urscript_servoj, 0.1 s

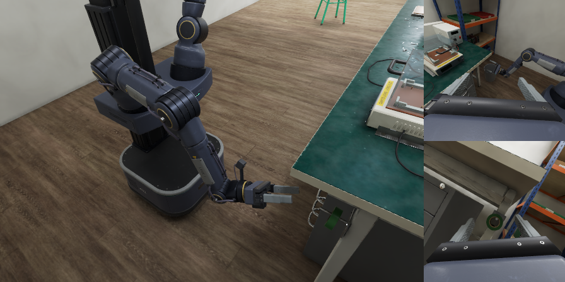R joints 8 89 -12 69 -26 -87 145, 705 -162 603, 91 28 30, 6 -82 57, 92. L joints 18 -3 -1 98 47 74 86, 437 225 999, 44 -79 -44, -87 -49 2, 110. Torso joints 288. Camera 810 -611 1201, -48 56 -67, 79 61 -6
servoj([0.1403, 1.5504, -0.2141, 1.2087, -0.4577, -1.5228, 2.5274]) # right
rq_move(42) # right
servoj([0.3109, -0.0479, -0.0253, 1.7036, 0.8116, 1.2911, 1.5051]) # left
rq_move(0) # left
set_torso([0.288])

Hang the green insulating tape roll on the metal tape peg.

servoj([0.1426, 1.5340, -0.2133, 1.2698, -0.4674, -1.5698, 2.5078]) # right
